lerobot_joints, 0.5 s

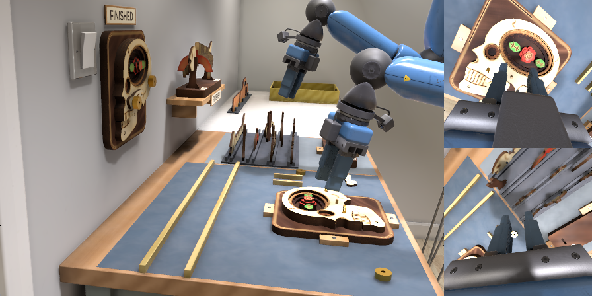R joints -2 1 119 0 -103 -149, 487 -199 196, 31 1 -95, -46 -87 -16, 24. L joints -7 -16 117 -1 -85 31, 387 181 83, 26 -2 -97, 39 -91 12, 35. Torso joints 794. Camera 454 1082 371, 15 -95 -25, -99 -17 3
{"right_j1.pos": -2.4, "right_j2.pos": 1.4, "right_j3.pos": 119.4, "right_j4.pos": 0.0, "right_j5.pos": -102.6, "right_j6.pos": -148.8, "right_grip.pos": 25, "left_j1.pos": -7.1, "left_j2.pos": -16.5, "left_j3.pos": 116.5, "left_j4.pos": -0.9, "left_j5.pos": -85.2, "left_j6.pos": 31.1, "left_grip.pos": 38, "t1.pos": 794.4}

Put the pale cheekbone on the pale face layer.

{"right_j1.pos": -2.3, "right_j2.pos": 1.4, "right_j3.pos": 119.4, "right_j4.pos": 0.0, "right_j5.pos": -102.6, "right_j6.pos": -148.8, "right_grip.pos": 25, "left_j1.pos": -18.7, "left_j2.pos": -15.1, "left_j3.pos": 114.8, "left_j4.pos": 2.1, "left_j5.pos": -87.7, "left_j6.pos": 62.1, "left_grip.pos": 38, "t1.pos": 794.5}
